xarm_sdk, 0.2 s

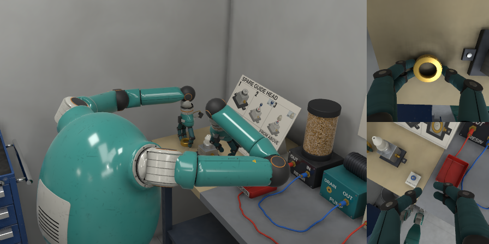R 433 -139 1033, 41 10 -91, 24 -97 0, 22, tips 0 -20 145, 12 19 146, -12 19 146. L 573 207 878, 0 0 -100, -31 -95 0, 48, tips 0 33 146, 12 -32 147, -12 -31 146. Base. Camera -679 -1024 1868, 63 63 -45, 71 -70 1
right.set_servo_cartesian([432.7, -138.7, 1032.7, 180.0, -25.2, 14.0])
right.set_gripper_position(151)
right.move_thumb(0.0, -20.4, 145.4)
right.move_index(11.5, 19.0, 146.4)
right.move_middle(-11.5, 19.0, 146.4)
left.set_servo_cartesian([573.4, 207.3, 877.8, -179.9, 0.0, -18.0])
left.set_gripper_position(321)
left.move_thumb(0.0, 33.1, 145.6)
left.move_index(11.5, -32.1, 146.7)
left.move_middle(-11.5, -30.9, 146.4)
base.move(0.0, 0.0, 0.0)

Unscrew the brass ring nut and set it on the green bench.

right.set_servo_cartesian([432.6, -138.6, 1032.4, 180.0, -25.2, 14.1])
right.set_gripper_position(157)
right.move_thumb(0.0, -20.7, 145.5)
right.move_index(11.5, 19.8, 146.5)
right.move_middle(-11.5, 19.8, 146.5)
left.set_servo_cartesian([573.4, 206.5, 876.8, -179.8, -0.5, -18.0])
left.set_gripper_position(216)
left.move_thumb(0.0, 18.8, 142.1)
left.move_index(11.5, -21.2, 144.7)
left.move_middle(-11.5, -21.3, 144.4)
base.move(-0.2, -0.1, 0.0)
